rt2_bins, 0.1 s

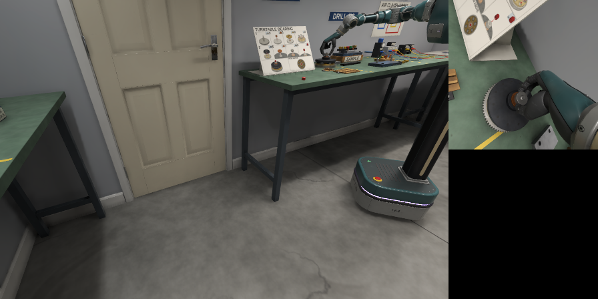R 530 -366 939, -1 0 -100, 100 -10 -1, 25, tips 15 27 124, 24 67 126, 6 67 125, -10 40 60, -21 39 54. Base. Camera 701 1440 1100, 29 -82 -50, -95 -32 -2

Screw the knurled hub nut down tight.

0 128 128 128 128 128 91 229 128 128 128 128 128 128 128 128 128 128 128 127 128 128 128 128 128 128
